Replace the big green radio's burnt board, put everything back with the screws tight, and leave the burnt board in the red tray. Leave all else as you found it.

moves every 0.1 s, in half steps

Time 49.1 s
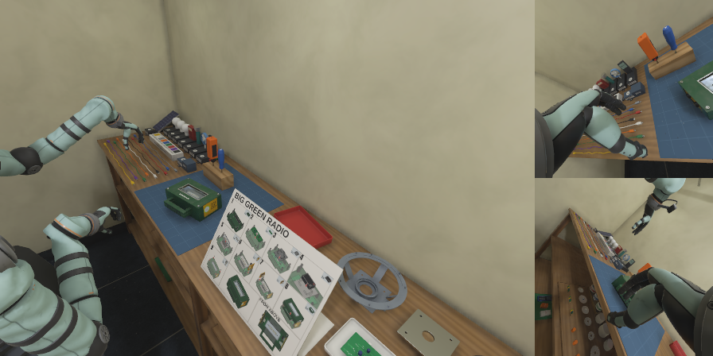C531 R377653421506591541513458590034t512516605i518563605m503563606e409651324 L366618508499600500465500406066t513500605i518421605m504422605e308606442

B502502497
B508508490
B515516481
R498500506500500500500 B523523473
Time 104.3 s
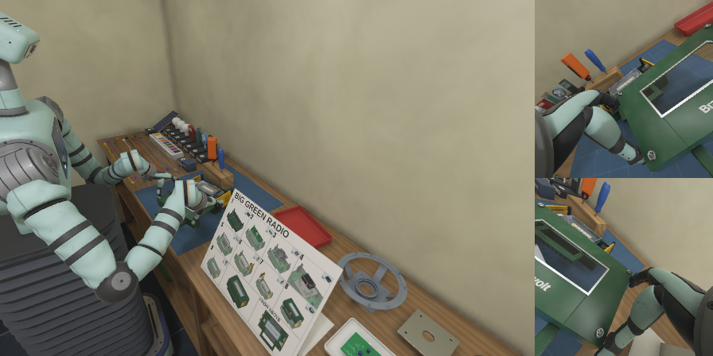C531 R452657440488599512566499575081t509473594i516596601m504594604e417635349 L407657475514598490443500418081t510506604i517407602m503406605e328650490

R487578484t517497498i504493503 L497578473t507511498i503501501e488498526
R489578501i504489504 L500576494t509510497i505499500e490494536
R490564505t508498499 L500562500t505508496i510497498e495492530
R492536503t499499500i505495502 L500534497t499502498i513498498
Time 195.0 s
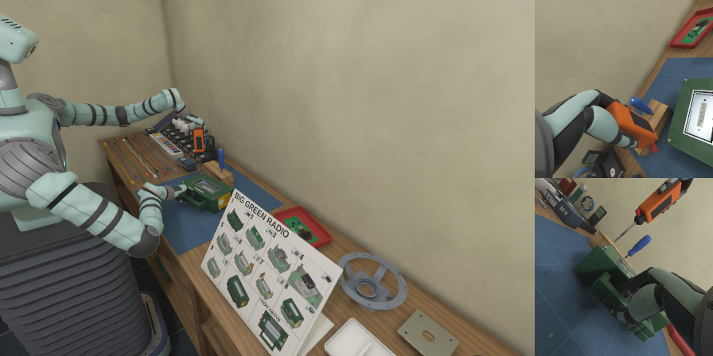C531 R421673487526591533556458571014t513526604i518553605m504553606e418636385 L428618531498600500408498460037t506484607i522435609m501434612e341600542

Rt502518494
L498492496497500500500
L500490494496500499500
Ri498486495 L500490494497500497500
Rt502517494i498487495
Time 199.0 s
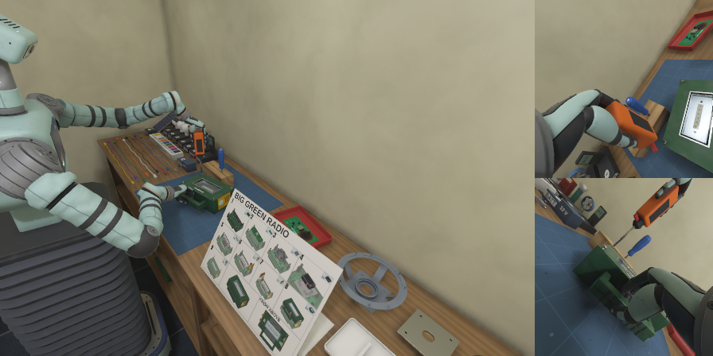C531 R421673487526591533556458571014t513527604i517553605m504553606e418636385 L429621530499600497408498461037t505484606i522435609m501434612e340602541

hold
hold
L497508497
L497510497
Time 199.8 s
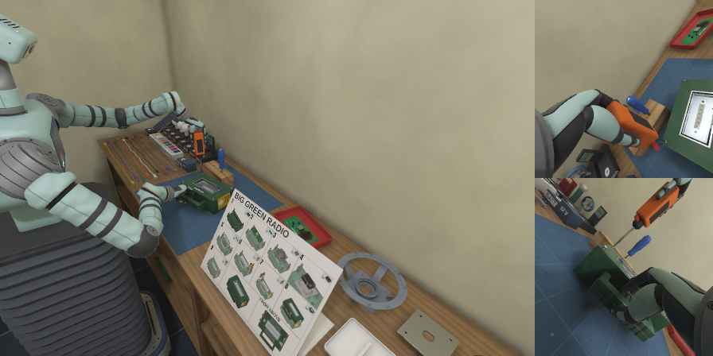C531 R421673487526591533556458571014t513526604i517553605m504553606e418636385 L428621530499600497409498459038t510485607i521434609m500435612e340602541

hold
hold
hold
hold
L498500499499490502500
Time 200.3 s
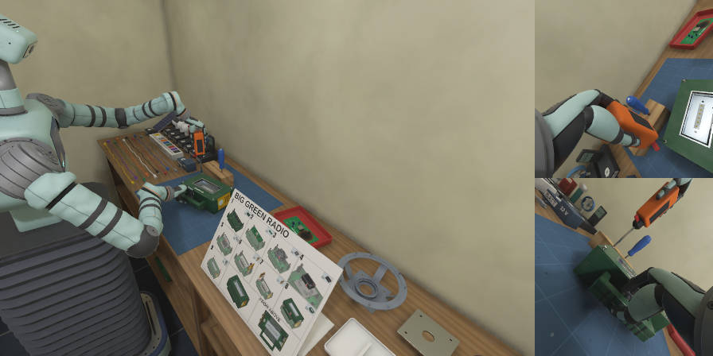C531 R421673487526591533556458571014t513526604i517553605m504553606e418636385 L428621530499600497409498459038t510485607i521434609m500435612e340602541

L498492499500476503500
R500496497 L498490496502470501500
L498488496502470501500
L495486496500482500500
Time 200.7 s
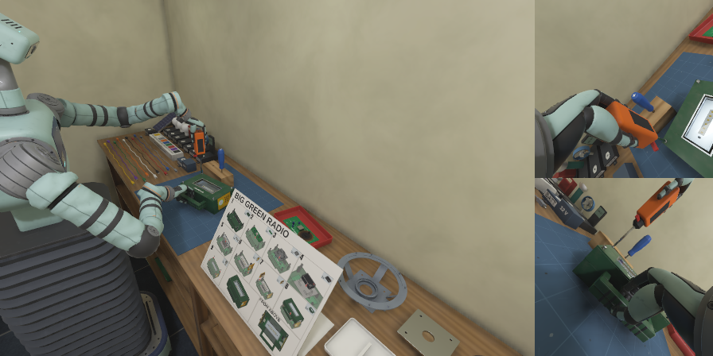C531 R421673487526591533556458572014t513526604i517552605m504553605e418636385 L429621531498600497420497440037t506484607i522434609m501434612e343600540

Rt502517494i500486495m499492496 L495484496500494500500
L497482497
L498480496
L493478489502504501500
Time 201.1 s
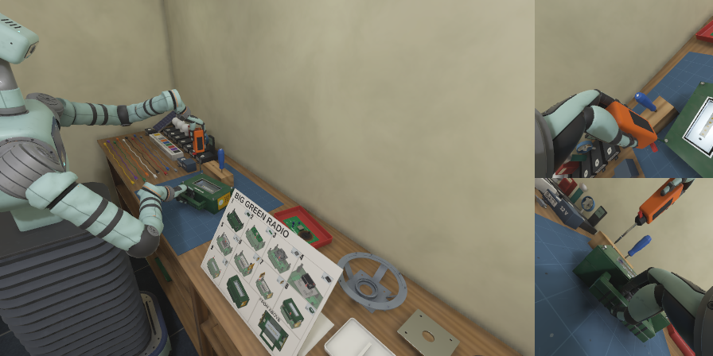C531 R421673488526591533556458572014t513526604i517552605m503553605e418636385 L428618531499600497422497438037t506484607i523434609m501434612e344599541

L484476479500510500500
L472482462500518500500
Rt502516495i500487495m501493497 L460490448500524500500
L451494437498530499500
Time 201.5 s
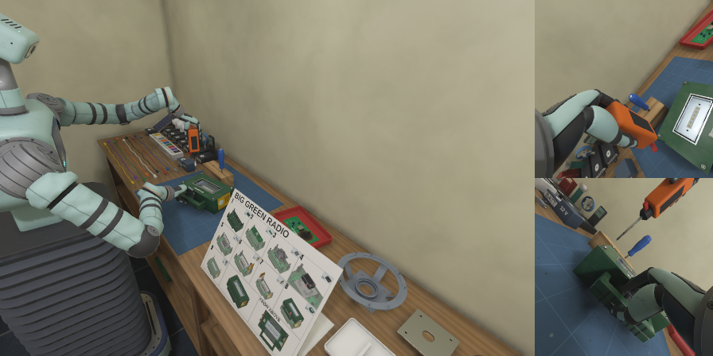C531 R421673488526591533556458572014t513526604i517552605m503553605e418636385 L423615523498600497415497448037t506484606i523434609m500434612e341598543

L448496435497532500500
L454496443499528502500e480514504
Rt502515495i500488496 L464496453499522502500
L476498466499516502500
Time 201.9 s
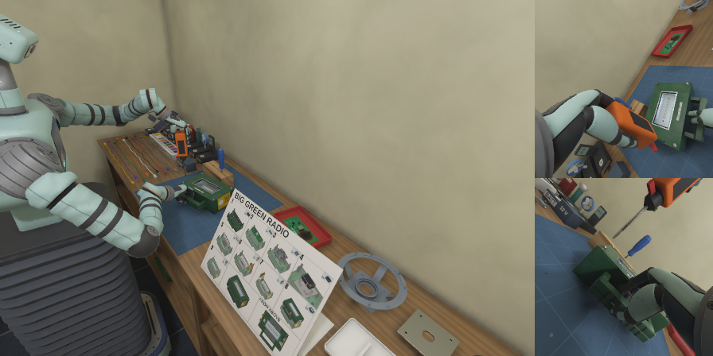C531 R421673487526591533556458572014t513526604i518552605m503553605e418636385 L413615512498600497406497467037t505484606i523434609m500434612e336601544

L484500479499510502500
L492500488
L497502495
Rt501514496i499489496 L498502496
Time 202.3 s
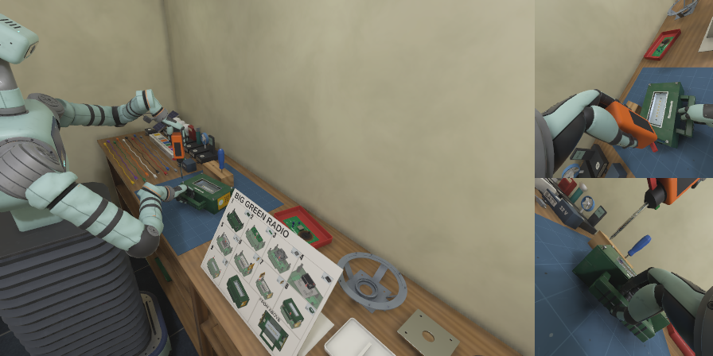C531 R421673487526591533556458571014t513526604i518552605m503553605e418636385 L411616509498600496404497471037t505484606i523434609m500434612e335602544

hold
L497498497
Rm500494497
hold
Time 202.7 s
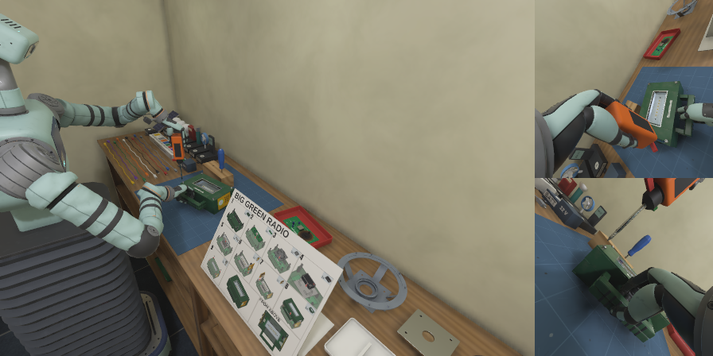C531 R421673487526591533556458571014t513526604i518552605m503553605e418636385 L411617509497600496404496471037t505484606i523434609m500434612e334602544

L500494497
Rt501513496
L501500496
L501504496
Rt501514496 L501504496
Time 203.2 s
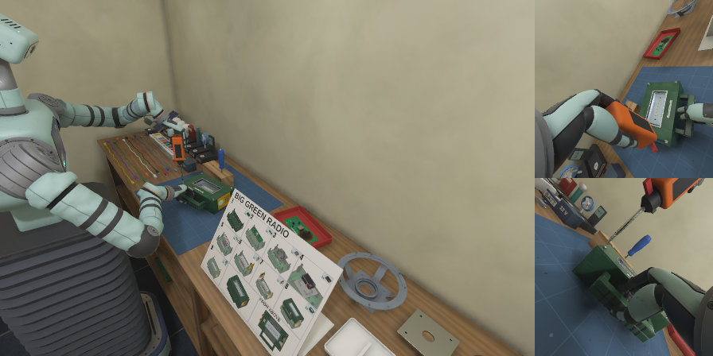C531 R421673487526591533556458571014t513526604i518552605m503553605e418636385 L412618509497600496404496471037t505484606i523434609m500434612e335603544

L500504494
L498508496
L498510496
L498514499
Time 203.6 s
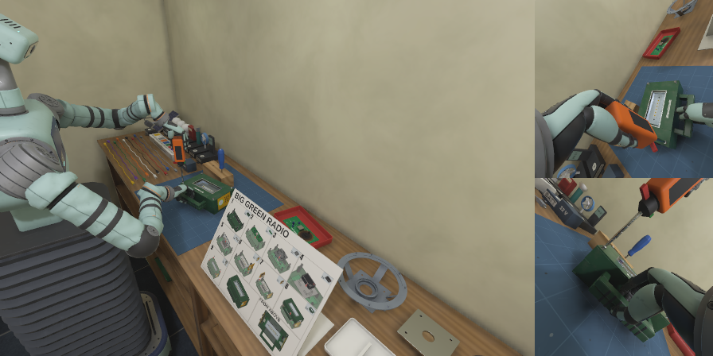C531 R421673487526591533556458571014t513526604i518552605m503553605e418636385 L412620508498600496404497471037t505484606i523434609m500434612e334604543

L498516499
L498516499
hold
hold
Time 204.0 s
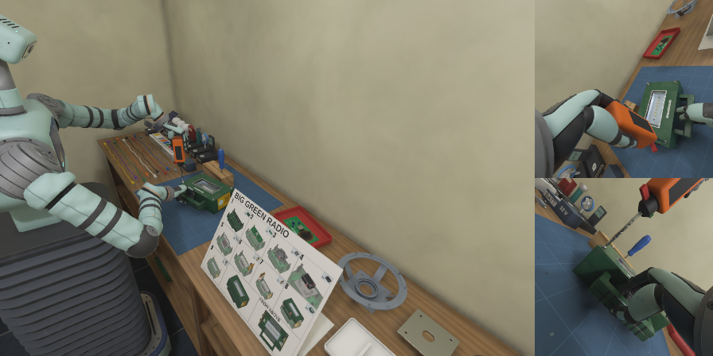C531 R421673487526591533556458571014t513526604i518553605m503553605e418636385 L412620508498600496404497471037t505484606i523434609m500434612e334605543

Ri499487495m501492497
L497512500
hold
L497510500
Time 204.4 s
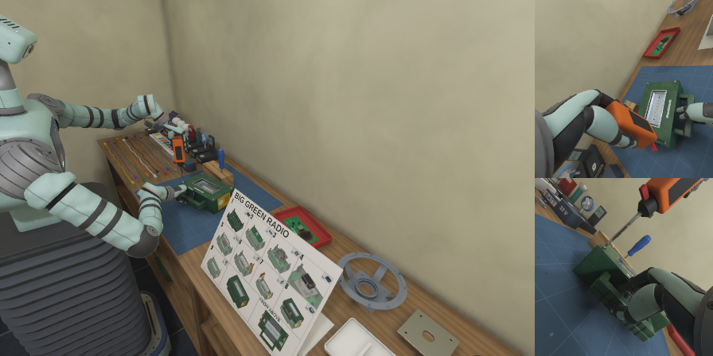C531 R421673487526591533556458571014t513526604i518552605m504553605e418636385 L412621508498600496404497471037t505484606i523434609m500434612e334605543

L497508497
hold
hold
hold
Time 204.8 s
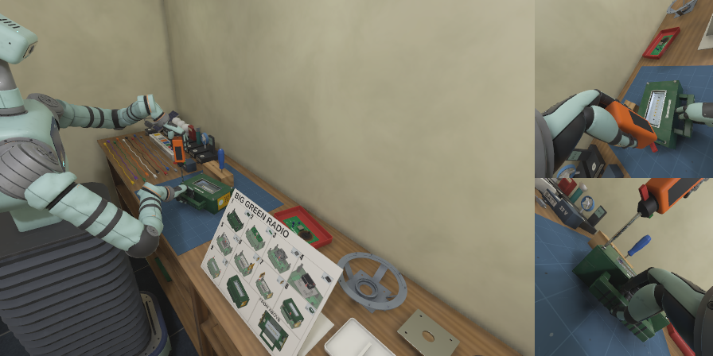C531 R421673487526591533556458571014t513526604i518552605m504553605e418636385 L412621508498600496404497471037t505484606i523434609m500434612e334605543

hold
L497508500
hold
L498508499
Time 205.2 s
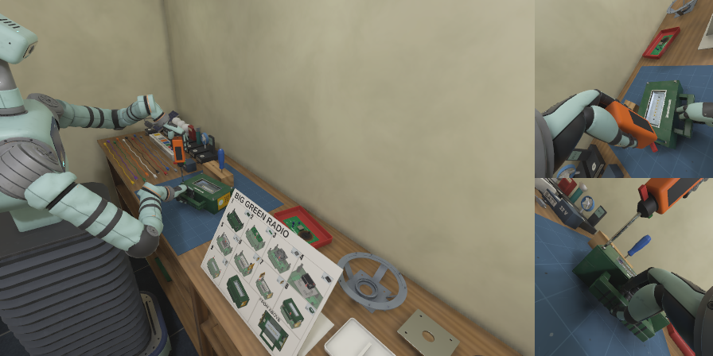C531 R421673487526591533556458571014t513526604i518552605m504553605e418636385 L412621508498600496404497471037t505484606i523434609m500434612e334605543

hold
hold
hold
hold
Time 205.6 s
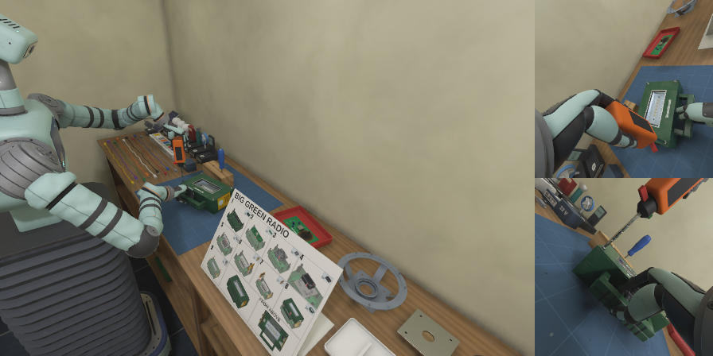C531 R421673487526591533556458571014t513526604i518552605m504553605e418636385 L412621508498600496404497471037t505484606i523434609m500434612e334605543

L496508499
hold
L498508499
hold
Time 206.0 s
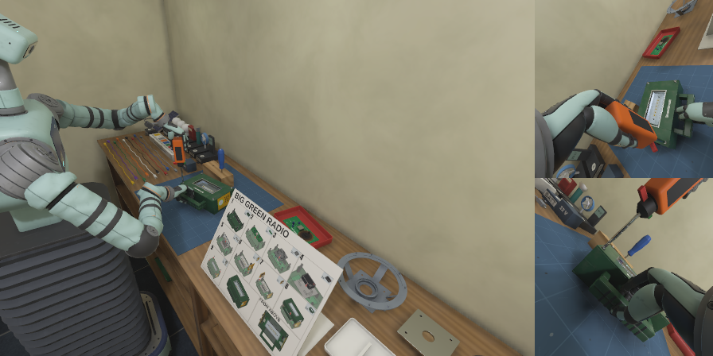C531 R421673487526591533556458571014t513526604i518552605m504553605e418636385 L412621508498600496404497471037t505484606i523434609m500434612e334605543

L498508499
hold
hold
hold
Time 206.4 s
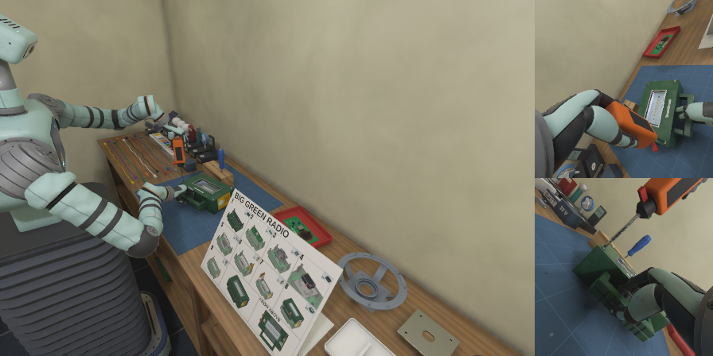C531 R421673487526591533556458571014t513526604i518552605m504553605e418636385 L412621508498600496405497470037t507484607i522434609m500434612e334605543

hold
L498508499
hold
hold
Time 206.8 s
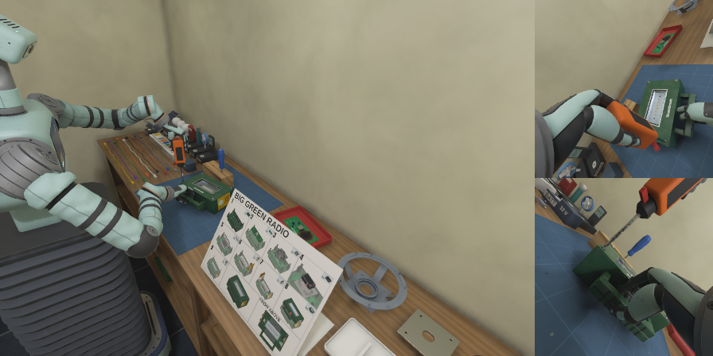C531 R421673487526591533556458571014t513526604i518552605m504553605e418636385 L412621508498600497405497469038t510485607i521434609m500436612e334605543

hold
hold
hold
L497500497500490500500
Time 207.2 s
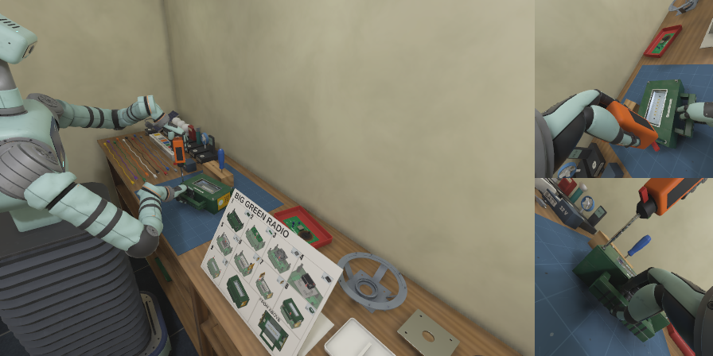C531 R421673487526591533556458571014t513526604i518552605m504553605e418636385 L412621508498600497405497468038t509485607i522434609m500435612e334605543

L498492499500476503500
Rt502513496i499488496m500493497 L498490499500470503500
L497490497502470501500
L495486496502482501500
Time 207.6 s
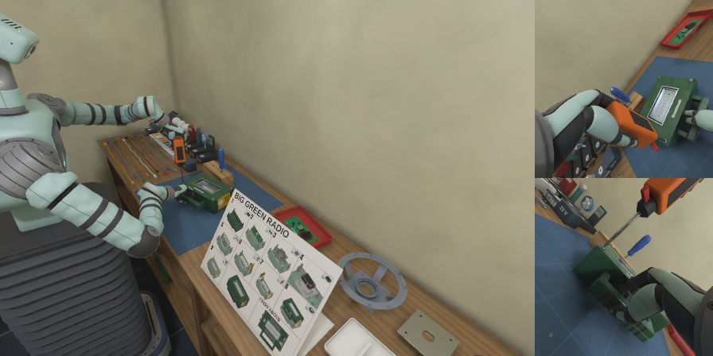C531 R421673487526591533556458571014t514525604i518552605m504553605e418636385 L412620509497600497414496448037t506484607i523434609m501434612e338600543

L498484496
L500482497
Rt501512496i499489496m500494498 L500482497
Ri499490496 L508480491500502500500
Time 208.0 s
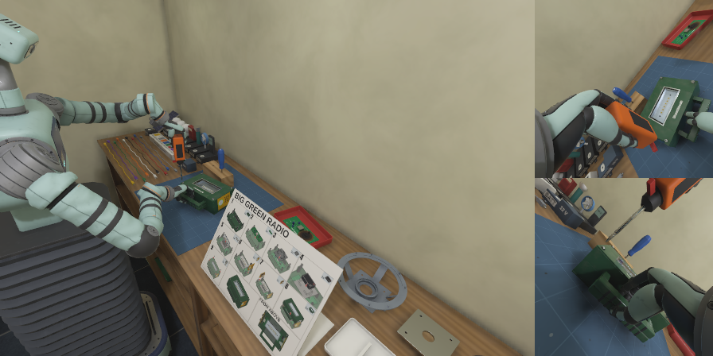C531 R421673487526591533556458572015t514525604i518552605m504553605e418636385 L412618508496600496415495448037t506484606i523434609m500434612e339597544

Rt501512497m500495498 L518478482500508500500
Rt502513496i499489496m500494497 L534484466500516500500e536512476
Rt502516495i499488495 L551492456498520499500e547522464
Ri499487495 L561496447500524497500
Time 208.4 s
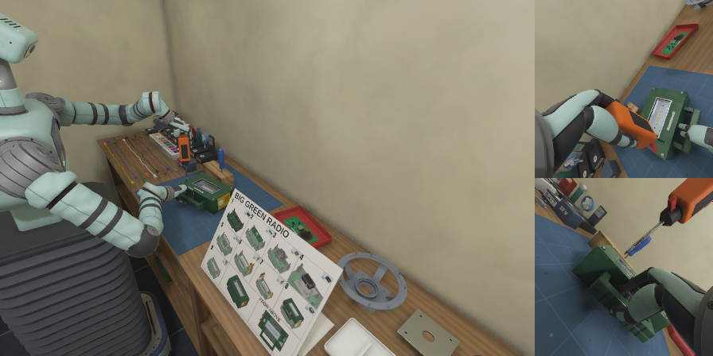C531 R421673487526591533556458571015t513525604i517552605m503552605e418636385 L420616503496600496410495457037t505484606i523434609m500434612e347598539

Rt502517494m500493497 L566496441500528497500
Rt502518494i500486495 L569496441498530499500
L569496441498530499500
Rt502518494 L569494441498530496500
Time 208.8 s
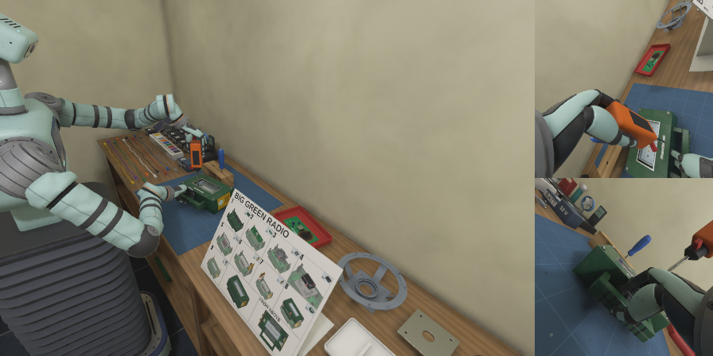C531 R421673487526591533556458572014t513526604i518552605m503552605e418636385 L435616490495600496403494477037t505484606i523434609m500434612e359599528

L566494441498528496500
Rt502516495i499487495 L556496450500524497500
Rt502515495i499488495 L544496461501520496500
Rt501514496m501494498 L529496472498514496500
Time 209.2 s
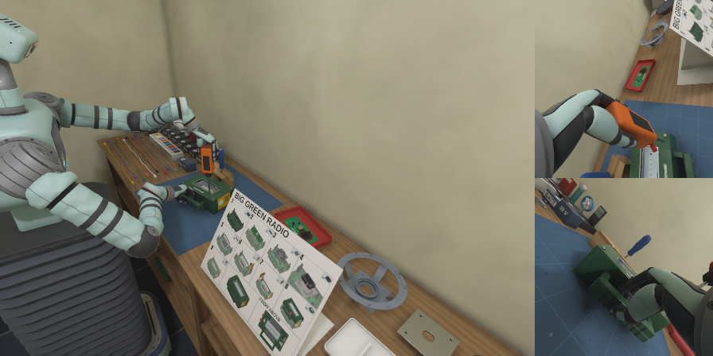C531 R421673487526591533556458571014t514525604i518552605m503552605e418636385 L449616479495600496400495497037t505484606i523434609m500434612e368597518

Ri499488496 L517498483498508496500
L507500492
L500502497
Rt501513496i499489496 L497502497500500500500
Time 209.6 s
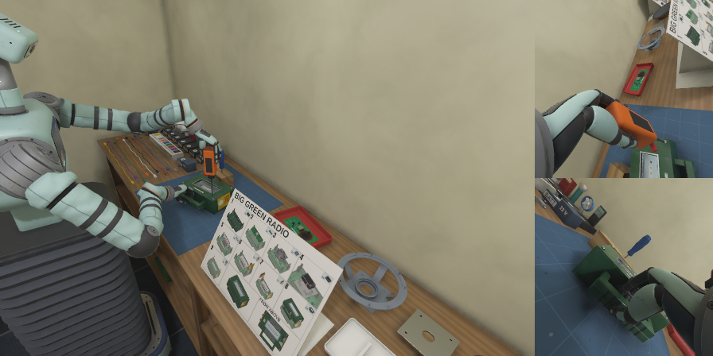C531 R421673487526591533556458571014t514525604i518552605m504553606e418636385 L451617477496600496400496499037t505484606i523434609m500434612e369598516

Rt501512497
Rt501511497i499490496m500495497 L497496500
Rt501510497 L497496500
Ri499491497
Rt501513496i499489496
Rt502519494i499485494m500492497
Rt502521493i499484494 L498500499
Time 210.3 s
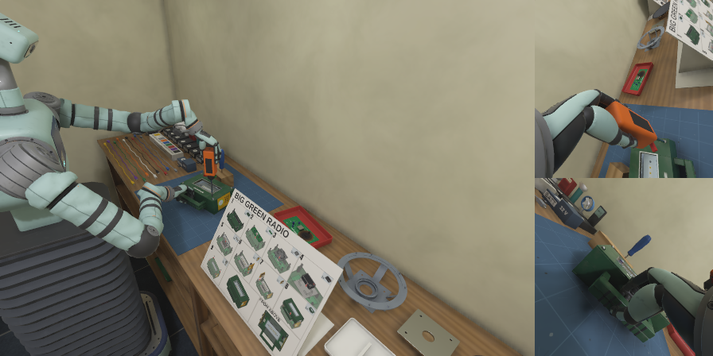C531 R421673487526591533556458571014t514525604i517552605m504553605e418636385 L451618477496600496400496499037t505484606i523434609m500434612e369598516

Rt502521492i500483493m500491496 L501506498
Rt502520493i500484493 L501508498
Rt502517494i500485494m500492497 L500508500
Rt501516495i499486495 L498510499
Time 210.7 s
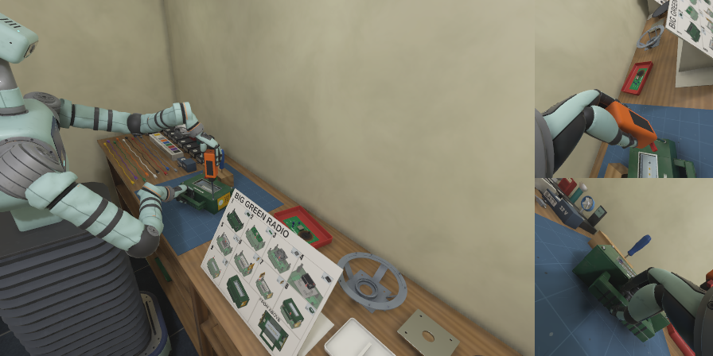C531 R421673487526591533556458571014t514526604i518552605m504553605e418636385 L451620478496600496400496499037t505484606i523434609m500434612e369599515

Rt501515495i499487495m500493497 L498510499
Rt501513496i499488495 L497512500
Rt501511497i499489496m500494497
Rt501510497
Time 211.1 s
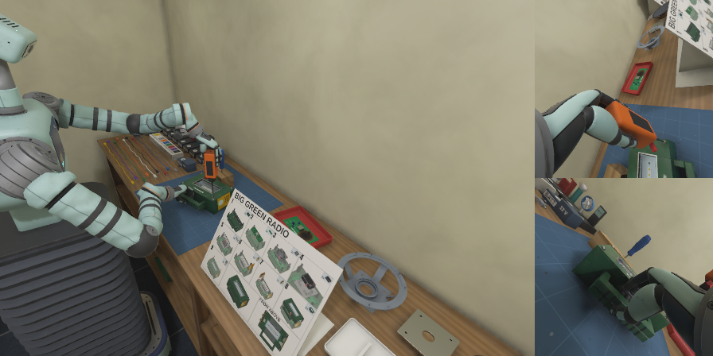C531 R421673487526591533556458571014t514526604i518552605m504553606e418635385 L451621477497600496400497499037t505484606i523434609m500434612e369600515

Ri499490496
Rt501511497i499489496
Rt501513496 L497512500
Rt501516495i499486495m500493497
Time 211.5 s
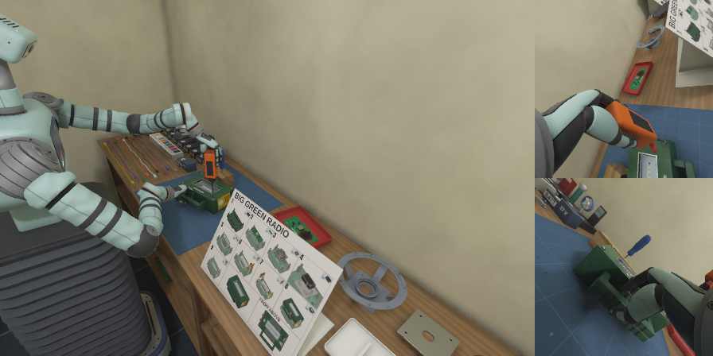C531 R421673487526591533556458571015t514525604i518552605m504553605e418635385 L451621477497600496400497499037t505484606i523434609m500434612e369600515

Rt501517495m500492497
L498510499
hold
Rt501515495i500487495m500493497 L497508500
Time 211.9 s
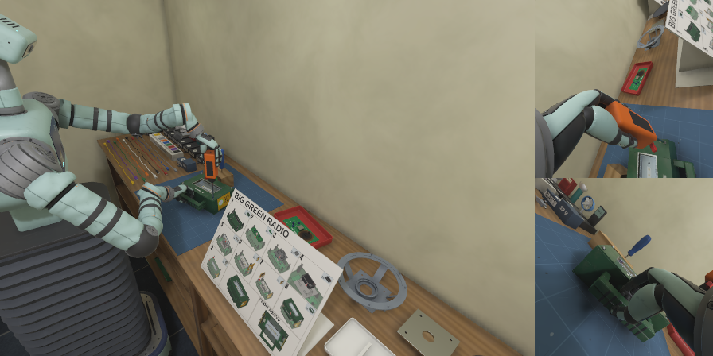C531 R421673487526591533556458571014t513526604i517552605m504553606e418636385 L451621477497600496400497499037t505484606i523434609m500434612e369600515

Rt501513496i500488495
Rt501511497i500489496m500494497
Rt501510497i499490496
Ri499490497
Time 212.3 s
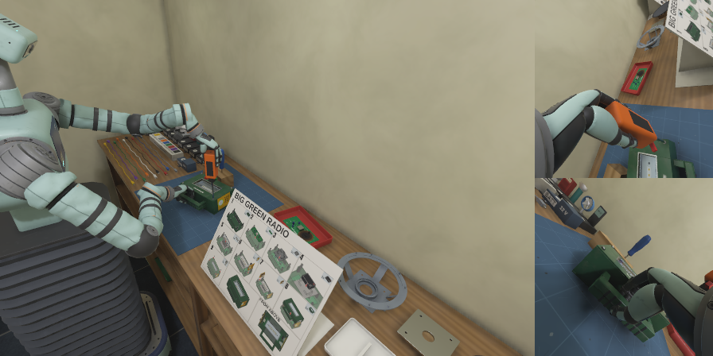C531 R421673487526591533556458571015t513525604i518552605m503553605e418636385 L451621477497600496400497499037t505484606i523434609m500434612e369600515

Rt501511497m500494498
Rt501513496i500488496
L498508499
Rt501512497i499489496
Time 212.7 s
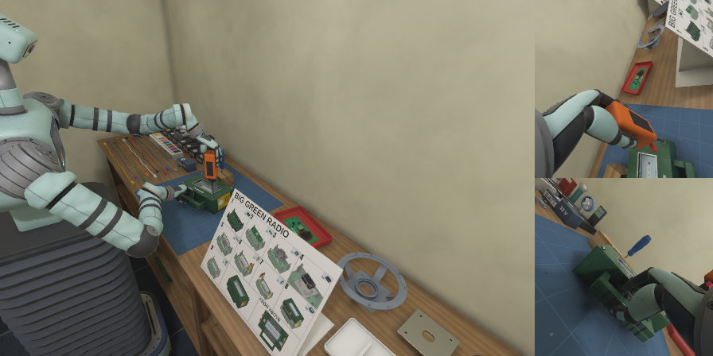C531 R421673487526591533556458571015t513525604i518552605m503553606e418636385 L451621477497600496400497499037t505484606i523434609m500434612e369600515

Rt501511497i499490496 L497508500
Rt501510497
Rt501509498i500491497m500495498
hold
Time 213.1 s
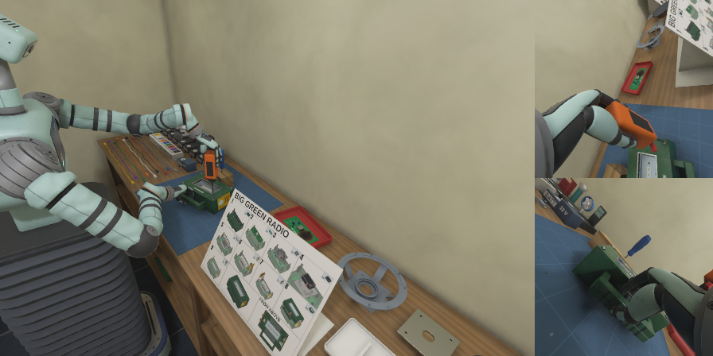C531 R421673487526591533556458571015t513525604i518552605m503553606e418636385 L451621477497600496400497499037t505484606i523434609m500434612e369600515

Rt501511497i499490497
hold
Rt500510497
Rt500509498i500491497 L498508499
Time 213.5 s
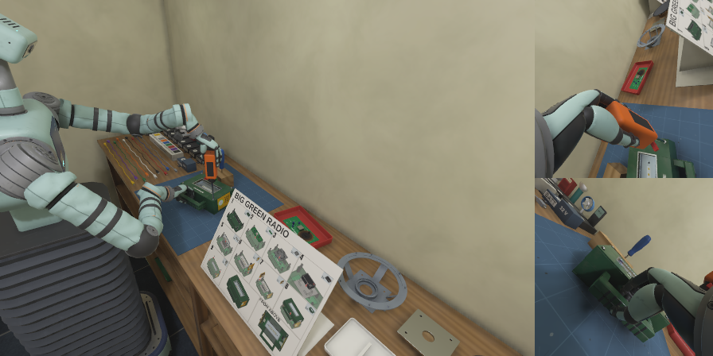C531 R421673487526591533556458571015t513525604i517552605m503553606e418636385 L451621477497600496400496499038t508484607i522434609m500435612e369600515

Rt500508498 L498510499
hold
Rt500507498i499492497
hold
Rm500496498
Rt500509498m500495498
Rt501512496i500490496m501494497
Rt501514496i500488496m501493497 L498508499500504500500
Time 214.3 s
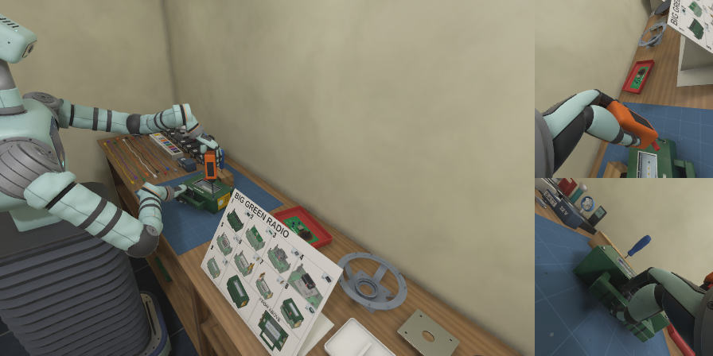C531 R421673487526591533556458571015t513526604i517552605m504553606e418635385 L451621478497600497400496497038t510485607i521434609m500436612e369600515

L498500499500492500500
Rt501515495i499487495 L497492497500480500500
L497490497500472500500
Rt501514496 L496488499503470500500
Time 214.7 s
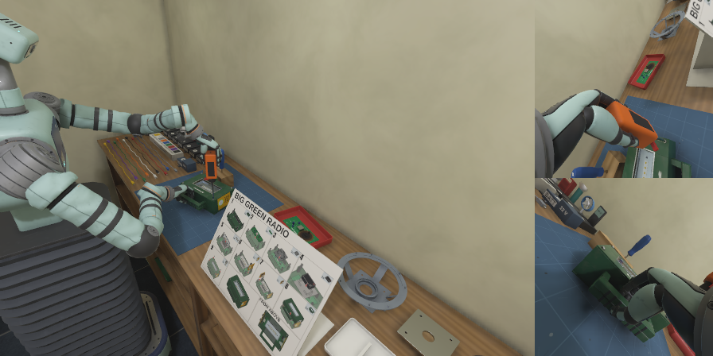C531 R421673487526591533556458571014t513525604i517552605m504553606e418636385 L452621477497600496402496482037t507484607i522434609m500434612e370599514

Ri500488496 L496484499503480500500
Rt501516495m500493497 L496484499
L497484497
Rt501514496 L498482499
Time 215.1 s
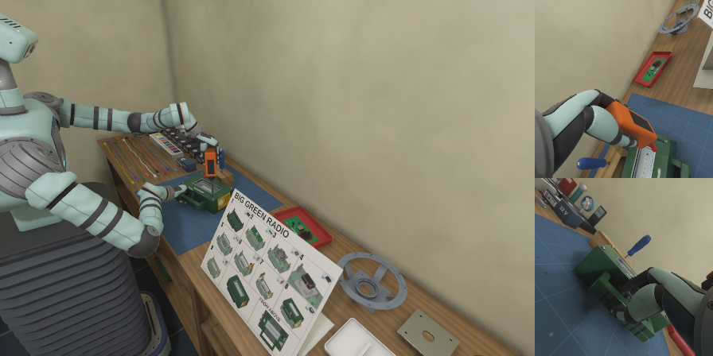C531 R421673487526591533556458571014t513525604i517552605m504552605e418636385 L451618477497600497404496474037t506484607i523434609m500434612e372597513

L503478505500502500500
Rt501512496i500489496m500494497 L508476515
Ri500490496 L521482531498506499500
Rt501511497 L533490547498508499500
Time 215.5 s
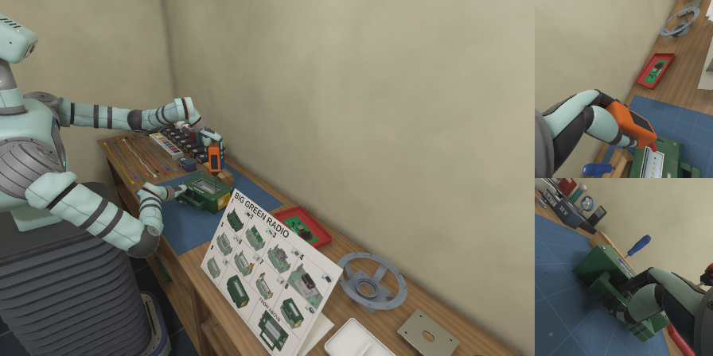C531 R421673487526591533556458571015t513525604i518552605m504552605e418636385 L455615483497600496403496477037t506484607i523434609m500434612e372595513

Rt501514496i499489496 L541496559500510497500
Rt501518494i499486495m500492497 L545496565500512497500
Rt501520493i499485494 L540494558500510497500
L532494546500506497500
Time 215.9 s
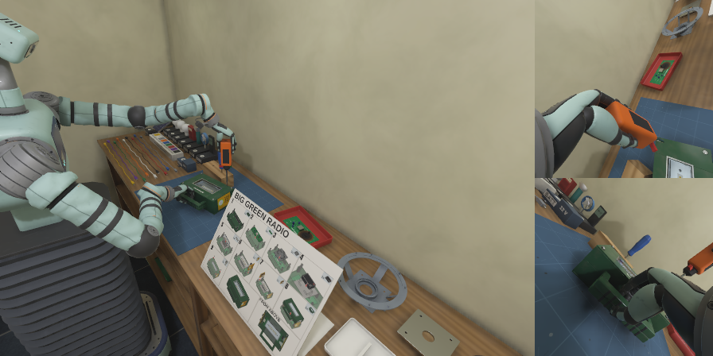C531 R421673487526591533556458571014t513525604i518552605m503552605e418636385 L465615496497600496401496484037t506484606i523434609m500434612e374590512

Rt501518494i499486495 L521496531500504497500
L511498518500504497500
Rt501516495i499487495m500493497 L503500508
Rt501514496i500489496m500494497 L499500502
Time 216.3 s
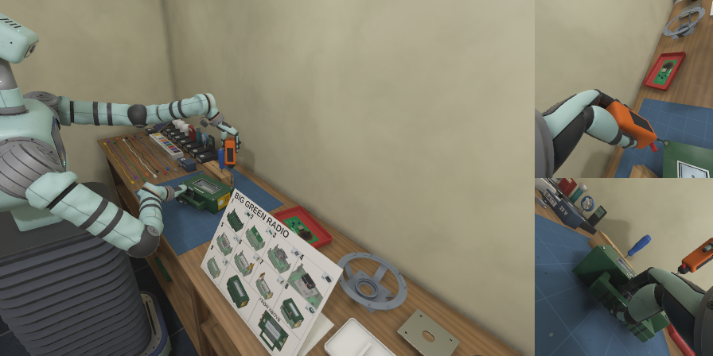C531 R421673487526591533556458571014t513525604i517552605m503552605e418636385 L468616499498600495401497486037t505484606i523434609m500434612e375588511

Rt501512496 L496500499
Rt501511497i500490497m500495498 L497500497
hold
Rt501513496i499490496
Rt501512497
hold
Rt501513496m501494497
Rt501515496i499489496
L496496499
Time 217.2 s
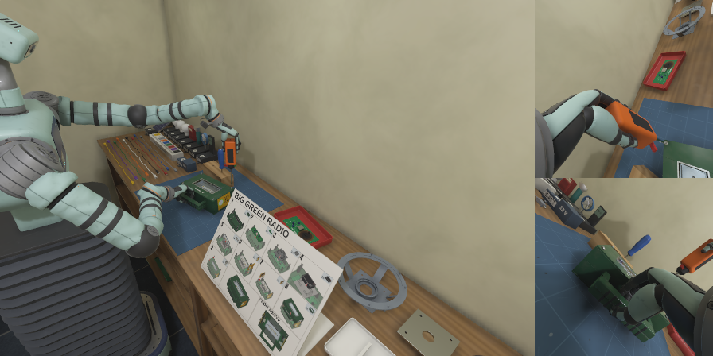C531 R421673487526591533556458571015t513525604i518552605m503552605e418636385 L468617499498600495401497486037t505484606i523434609m500434612e375589511

Rt501516495i499488495m500493497 L494496500
Rt501515495
Rt501514496i499488496
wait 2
L497496497
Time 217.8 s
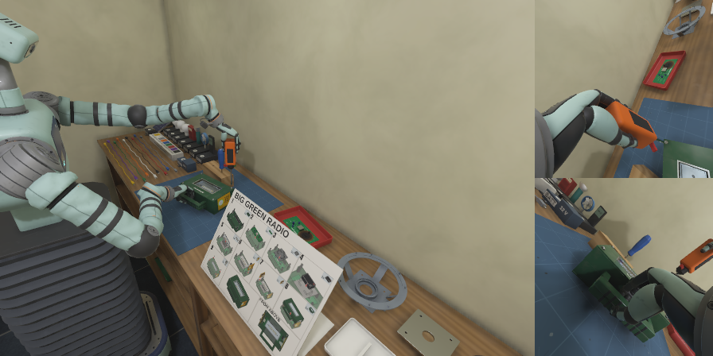C531 R421673487526591533556458572014t513525604i517552605m503552605e418636385 L468617500498600495401497486037t505484606i523434609m500434612e374589511

Rt501512496i500489496m500494497 L495502496
Rt501512497m500494498 L495508496
Rt501511497i500490497m500495498 L495508496
Ri500490496 L497508497
